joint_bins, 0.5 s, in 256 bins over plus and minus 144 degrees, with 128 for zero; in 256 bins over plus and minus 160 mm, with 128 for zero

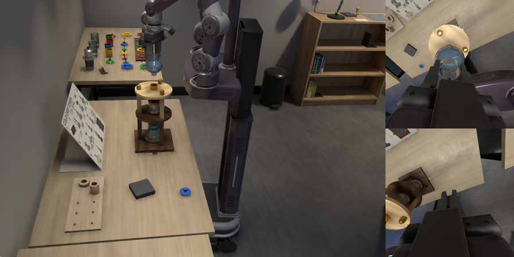R joints 6 -1 38 111 0 32 -2, 352 -220 361, 0 0 -100, -6 -100 0, 13. L joints -32 -11 25 113 -1 54 2, 296 45 477, 0 1 -100, -50 -87 -1, 47. Torso joints 808. Base. Camera 153 1699 1103, -3 -85 -52, -100 0 6

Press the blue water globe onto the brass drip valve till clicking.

128 128 128 128 128 128 128 34 128 128 128 128 128 128 128 101 128 136 95 136
